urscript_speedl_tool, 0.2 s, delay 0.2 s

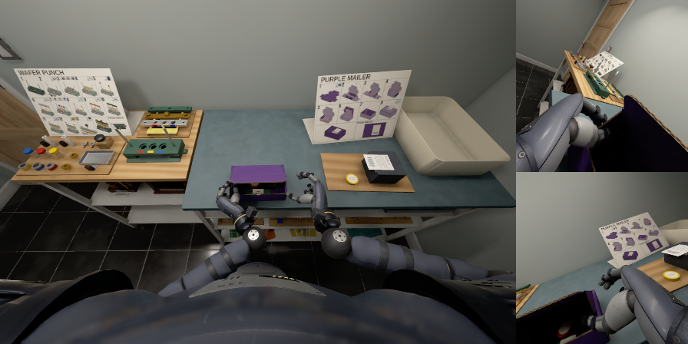R 127 534 292, -62 51 59, 57 -22 79, 60, tips 15 9 125, 24 84 125, 7 84 125, -10 40 66, -21 39 60. L -100 582 322, 7 24 97, 99 9 -9, 0, tips 15 -38 125, 23 -52 126, 7 -51 125, -10 -43 56, -22 -42 51. Base. Head 0 57. Camera 1548, 0 84 54, 100 0 0

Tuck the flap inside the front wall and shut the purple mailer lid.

speedl(in_tool([0.071, -0.005, -0.005, 0.58, -0.30, -0.28]), a=5) # right
rq_move(96) # right
set_thumb([0.000, 0.000, 0.000]) # right
set_index([0.000, 0.000, 0.000]) # right
set_middle([0.000, 0.000, 0.000]) # right
set_ring([0.000, 0.000, 0.000]) # right
set_little([0.000, 0.000, 0.000]) # right
speedl(in_tool([-0.001, 0.004, -0.003, 0.02, -0.03, -0.04]), a=5) # left
rq_move(255) # left
set_thumb([0.000, 0.000, 0.000]) # left
set_index([0.000, 0.000, 0.000]) # left
set_middle([0.000, 0.000, 0.000]) # left
set_ring([0.000, 0.000, 0.000]) # left
set_little([0.000, 0.000, 0.000]) # left
set_base([0.000, 0.000, 0.00])
set_head([0.00, 0.00])
